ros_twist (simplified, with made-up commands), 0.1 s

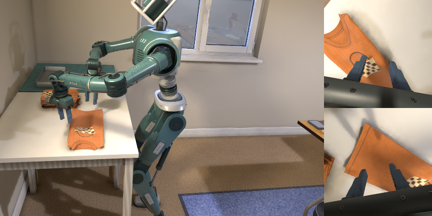R 390 29 881, 6 3 -100, -72 69 -2, 50. L 499 259 881, -12 -6 -99, 69 -73 -4, 51. Base. Camera 320 1622 1526, -19 -90 -39, -98 17 8

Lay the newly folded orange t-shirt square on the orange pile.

right_twist: {linear: {x: -0.054, y: 0.063, z: -0.015}, angular: {x: -0.03, y: -0.05, z: -0.61}}
right_gripper: {position: 0.050}
left_twist: {linear: {x: -0.008, y: -0.071, z: -0.008}, angular: {x: -0.10, y: 0.08, z: -0.54}}
left_gripper: {position: 0.051}
cmd_vel: {linear: {x: 0.000, y: 0.000}, angular: {z: 0.00}}
